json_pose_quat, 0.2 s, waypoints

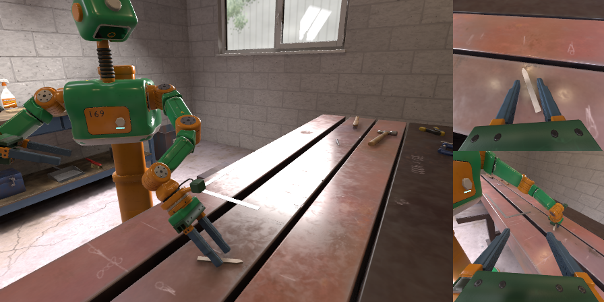R 337 -71 1065, -7 94 -32, 99 11 10, 80. L 528 302 869, 36 58 -73, 86 -52 1, 36. Camera 1017 242 1283, -94 15 -32, 16 99 -2
{"right": {"position": [0.337, -0.071, 1.065], "rotation": [0.405, -0.519, -0.626, -0.417], "gripper": 0.080}, "left": {"position": [0.528, 0.302, 0.869], "rotation": [0.177, -0.808, -0.458, -0.325], "gripper": 0.036}}

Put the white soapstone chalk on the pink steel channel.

{"right": {"position": [0.336, -0.071, 1.064]}, "left": {"position": [0.528, 0.303, 0.862], "rotation": [0.177, -0.808, -0.458, -0.327]}}
